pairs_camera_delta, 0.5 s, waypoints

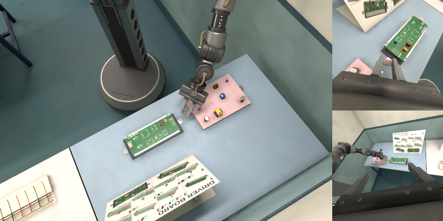R -412 -386 634, 72 62 31, -60 78 -16, 110. L 85 6 1006, -31 80 52, -84 -49 25, 23. Camera 1037, -7 -36 -93

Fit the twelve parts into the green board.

R: position x=+0 y=+0 z=+0 | L: position x=-40 y=+23 z=-2 rotation rx=+1.6 ry=+7.1 rz=+19.1 grip=-23
